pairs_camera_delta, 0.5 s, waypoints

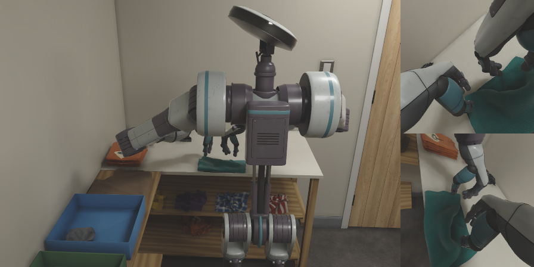R 173 107 2081, 10 95 30, -66 -16 73, 39, tips 21 28 153, 30 88 154, 6 89 155. L 37 103 2121, -4 96 28, -25 26 -93, 31, tips 21 -32 153, 30 -83 155, 6 -84 155. Base. Camera 1815, 0 -91 -41

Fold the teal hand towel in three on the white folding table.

R: position x=-7 y=+39 z=+15 rotation rx=+3.2 ry=-5.5 rz=+0.7 grip=+1 thumb thumb_x=+0 thumb_y=+0 thumb_z=+0 index index_x=+0 index_y=+0 index_z=+0 middle middle_x=+0 middle_y=+0 middle_z=+0 | L: position x=+0 y=+31 z=+16 rotation rx=-1.6 ry=+0.3 rz=+0.5 grip=-1 thumb thumb_x=+0 thumb_y=+0 thumb_z=+0 middle middle_x=+0 middle_y=+0 middle_z=+0
